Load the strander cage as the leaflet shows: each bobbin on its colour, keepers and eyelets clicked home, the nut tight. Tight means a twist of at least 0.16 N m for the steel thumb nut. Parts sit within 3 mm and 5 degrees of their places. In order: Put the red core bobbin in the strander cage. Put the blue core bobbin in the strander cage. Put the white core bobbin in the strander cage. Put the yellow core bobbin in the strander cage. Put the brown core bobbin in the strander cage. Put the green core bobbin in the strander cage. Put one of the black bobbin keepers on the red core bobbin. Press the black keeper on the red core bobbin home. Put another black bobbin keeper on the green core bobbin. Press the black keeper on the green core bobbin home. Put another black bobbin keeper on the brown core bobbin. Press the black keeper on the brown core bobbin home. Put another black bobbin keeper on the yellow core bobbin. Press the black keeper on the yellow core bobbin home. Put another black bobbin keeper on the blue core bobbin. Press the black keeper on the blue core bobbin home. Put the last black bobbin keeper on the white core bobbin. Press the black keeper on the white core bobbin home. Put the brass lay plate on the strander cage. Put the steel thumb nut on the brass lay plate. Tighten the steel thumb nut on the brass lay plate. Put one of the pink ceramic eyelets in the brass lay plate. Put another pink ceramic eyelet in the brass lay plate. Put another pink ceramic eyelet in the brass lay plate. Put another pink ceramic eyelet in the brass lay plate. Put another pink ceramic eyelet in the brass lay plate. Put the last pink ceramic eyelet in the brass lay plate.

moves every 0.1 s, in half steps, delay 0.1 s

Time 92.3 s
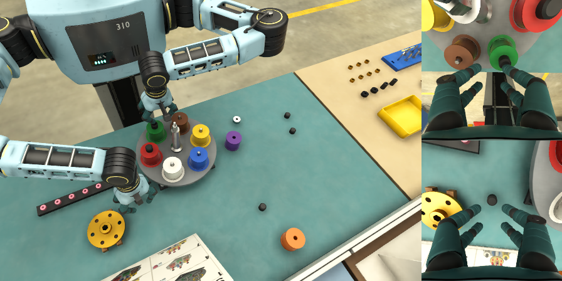C558 R458681308501600500581500559033t519475631i519524631m481525631r481476631e384607312 L468660373493598517410501456033t518525630i519475631m481475631r481525631e543595391

R502546501 L499478502t501500501
R499538502500500500500 L497476503t500500499
R497528503t500506500i500494500m500494500r500505500 L496480505
R497518503t500511500m500489500r500510500
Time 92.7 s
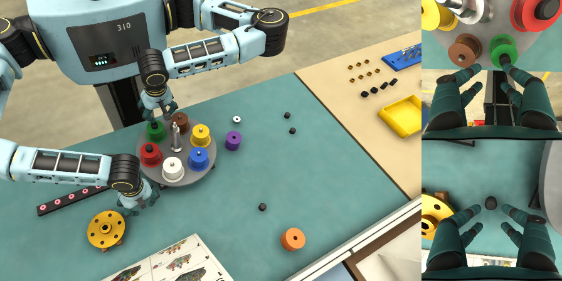C558 R459688308500600500581500559033t519475631i519524631m481525631r481476631e385611312 L469658373494598518410503456034t519525632i519475631m481475631r481525631e542594390

Rt500507500i500494500m500495500r500510500 L499494502
Rt500505500i500494500m500494500r500505500
Rt500501500i500497499m500498499r500501500
Rt500504498i500493497m500493497r500504498
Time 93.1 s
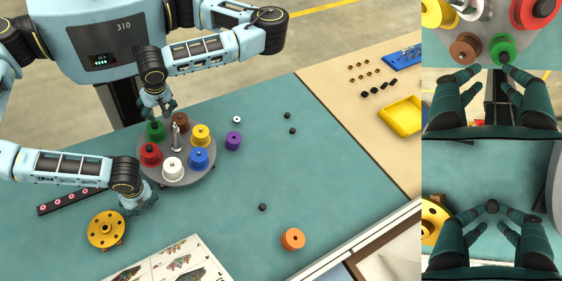C558 R459690308500600500581500559019t519483631i519519632m481517631r481485631e385612312 L468656373494598518410503456033t519525631i519475631m481475631r481525631e542593390

R499494502t500506498i500491497m500492497r500506498
R499484502t500506498i500491497m500493498r500506498
R499472502
R499458502
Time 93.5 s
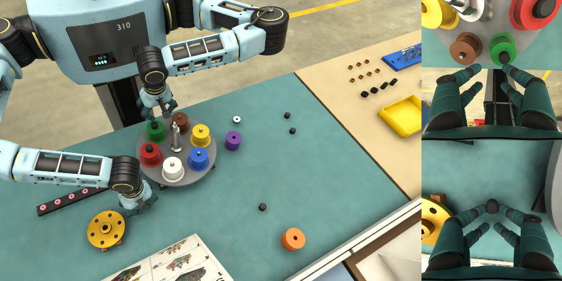C558 R459690308500600500581500559017t519484631i519518631m481510629r481489629e385611312 L469656373494598519410503456033t519525631i519475631m481475631r481525631e542593390

R499450504
R499460502
R499474502
hold
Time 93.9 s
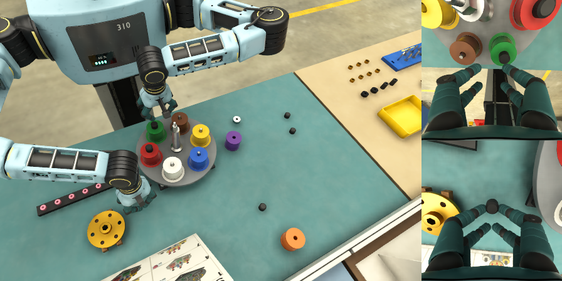C558 R459683308501600500581500559017t519484631i519518631m481508628r481491629e384609312 L469656373494598519410503456033t519525631i519475631m481475631r481525631e542593390

hold
hold
hold
R504482512500496500500 L520496504
R511462526499490502500 L545494507498498499500
